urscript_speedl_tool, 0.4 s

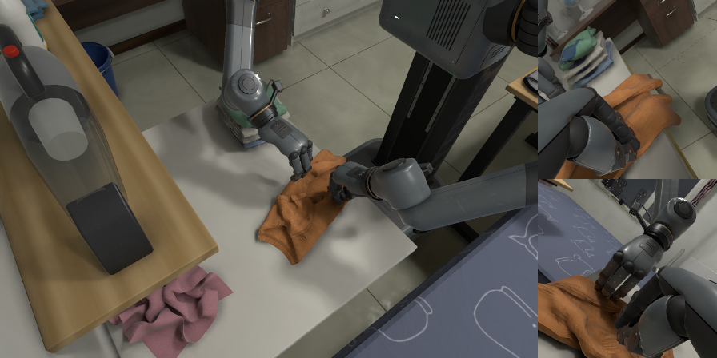R 74 695 517, 22 95 -22, 68 -31 -66, 0, tips 16 41 122, 24 52 125, 6 51 125, -13 51 121. L 186 735 472, 1 100 2, 61 1 -79, 0, tips 15 -45 122, 24 -51 125, 6 -51 124, -13 -47 121. Base. Camera 1496, 0 82 57, 100 0 0

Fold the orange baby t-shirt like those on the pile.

speedl(in_tool([0.000, 0.000, 0.000, 0.00, 0.00, 0.00]), a=5) # right
rq_move(255) # right
set_thumb([0.000, 0.000, 0.000]) # right
set_index([0.000, 0.000, 0.000]) # right
set_middle([0.000, 0.000, 0.000]) # right
set_ring([0.000, 0.000, 0.000]) # right
speedl(in_tool([0.000, 0.000, 0.000, 0.00, 0.00, 0.00]), a=5) # left
rq_move(255) # left
set_thumb([0.000, 0.000, 0.000]) # left
set_index([0.000, 0.000, 0.000]) # left
set_middle([0.000, 0.000, 0.000]) # left
set_ring([0.000, 0.000, 0.000]) # left
set_base([-0.038, 0.000, -0.001])
